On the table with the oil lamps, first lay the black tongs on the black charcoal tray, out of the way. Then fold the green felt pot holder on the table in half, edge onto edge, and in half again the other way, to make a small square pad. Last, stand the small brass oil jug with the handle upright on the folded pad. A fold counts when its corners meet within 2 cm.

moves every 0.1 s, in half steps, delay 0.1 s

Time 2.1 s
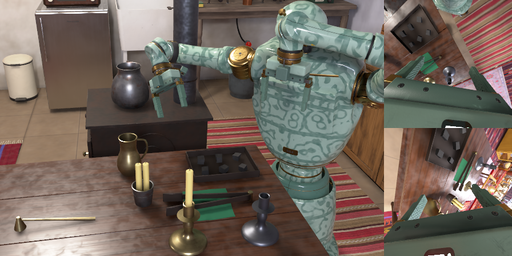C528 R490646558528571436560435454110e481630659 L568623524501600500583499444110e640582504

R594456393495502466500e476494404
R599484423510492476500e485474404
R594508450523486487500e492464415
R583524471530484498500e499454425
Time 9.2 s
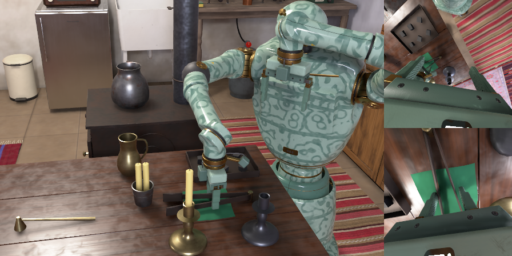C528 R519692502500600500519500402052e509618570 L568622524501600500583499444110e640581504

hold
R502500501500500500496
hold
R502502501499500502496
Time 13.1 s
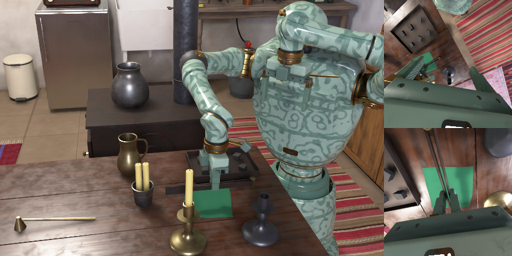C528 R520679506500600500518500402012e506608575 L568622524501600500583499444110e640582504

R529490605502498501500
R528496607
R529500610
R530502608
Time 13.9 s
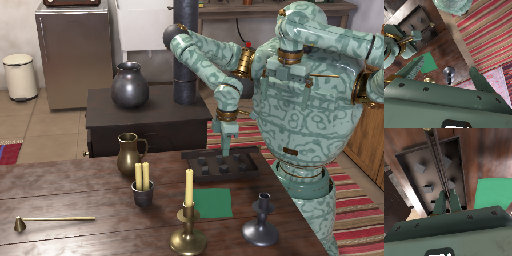C528 R531678548500600500519500402012e492595600 L568622524501600500583499444110e640582504

R509544518
R505530507
R504514502
R503506499500500500540
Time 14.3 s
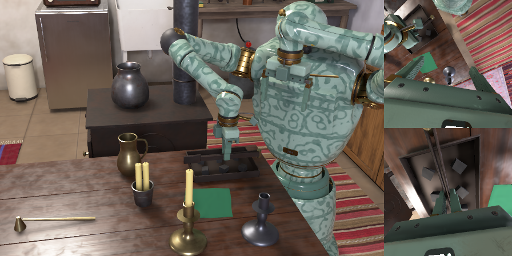C528 R532686554500600500519500402012e490599600 L568622524501600500583499444110e640582504

R503502499500500500540
R503500499500500500540
R504500502500500500524
hold
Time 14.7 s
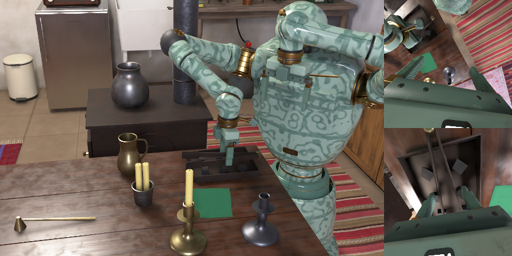C528 R532687553500600500519500402064e490599600 L568622524501600500583499444110e640582504

hold
R503500499
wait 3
R503484499
R503466499500498500500
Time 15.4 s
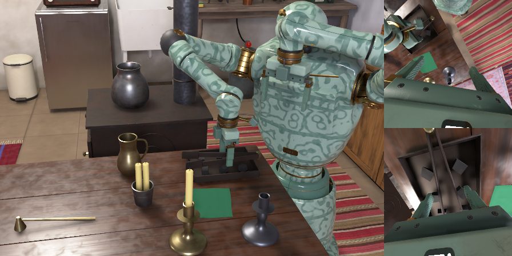C528 R532686554500600501519501402075e490598600 L568623524501600500583499444110e640582504

R503450499498486499500
R501444498498472499500
R494442486500466500500
R483448471500464500496
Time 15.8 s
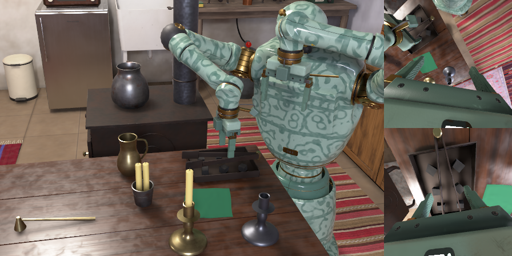C528 R532677553501600500529499404075e490595604 L568622524501600500583499444110e640582504

R474468455500462500500
R468488445500462500496
R463502440498464499500
R463508438497464501496
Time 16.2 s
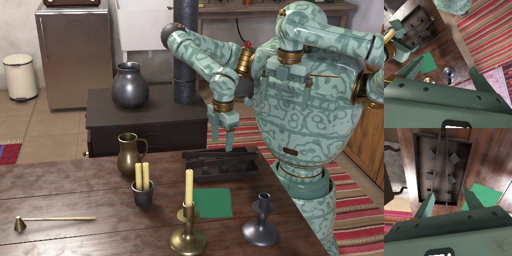C528 R525669543502600500557499418067e490597602 L568623524501600500583499444110e640582504

R464508439497462501500
R464508439497462501496
R462508439497464501500
R463510440497464501496
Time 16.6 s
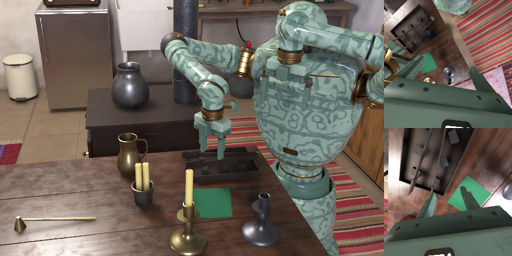C528 R517670532502600500575498434059e490602597 L568622524501600500583499444110e640582504

R464510439498464499500
R464508439498462499496
R464508439497462501500
R463508440496464503496
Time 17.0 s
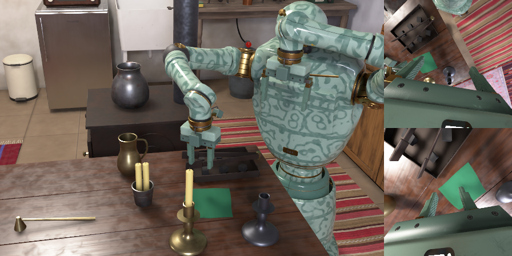C528 R509672519504600500590497457051e493610589 L568622524501600500583499444110e640582504

R468508445497464501500
R473506452497462501496
R479506462497462501500
R485506472497466501496
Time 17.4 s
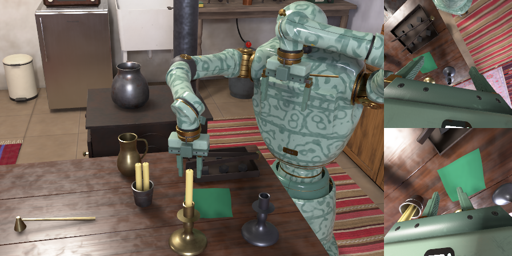C528 R501673507504600500599496484043e499616579 L568623524501600500583499444110e640582504

R494504486499480502500
R500500496499492502496
hold
hold
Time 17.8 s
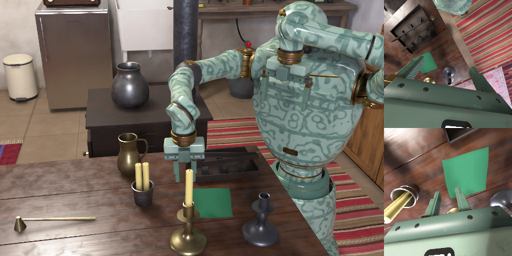C528 R498674503504600501600496501035e503619575 L568622524501600500583499444110e640582504

R502524501
R503548499499500502500
R504562497499498502500
R504564497
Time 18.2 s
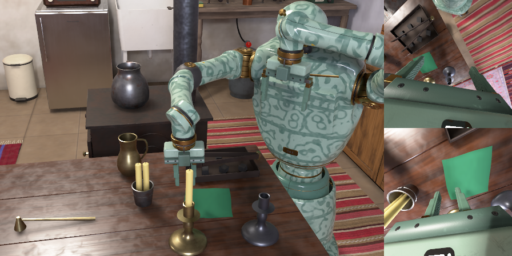C528 R498679503503600500600497501035e503621575 L568622524501600500583499444110e640582504

R504558500500498500500e504532497
R504550502
R504538502
R504528502
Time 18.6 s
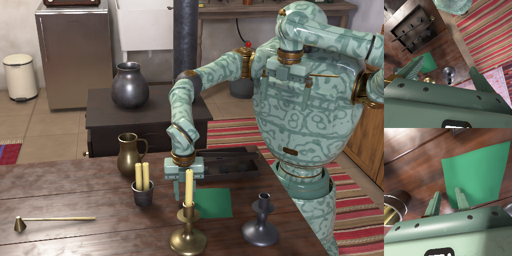C528 R498692503503600501600497503035e504629574 L568622524501600500583499444110e640581504

R502512501
R504508502498500499494
R506508501
R512508502500500500494
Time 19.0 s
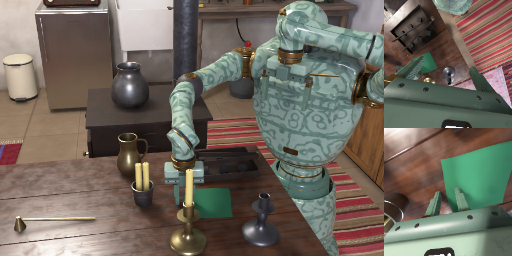C528 R498694503503600500600497502029e504629574 L568622525501600500583499444110e640581504

R515508501
R517508502501498498494
R514508503
R514508503501500498494
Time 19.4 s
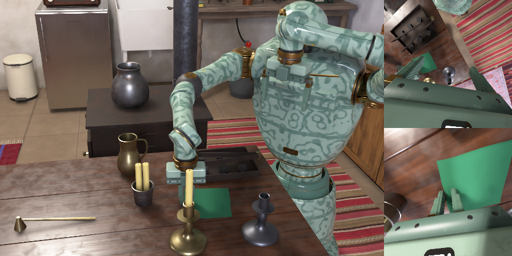C528 R499694503503600500600497503017e504629574 L568622524501600500583499444110e640582504

R514508503
R512508502500500500497
hold
R506508501500500500497
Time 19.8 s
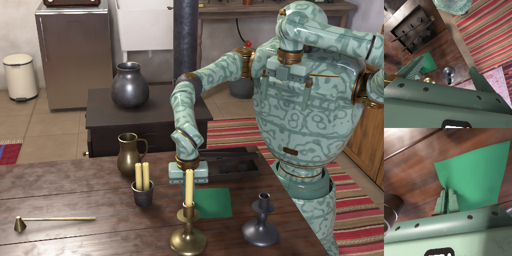C528 R501694503503600500600497503006e503629574 L568622525501600500583499444110e640582504

hold
R505506503
R510488503
R516468504501500503500
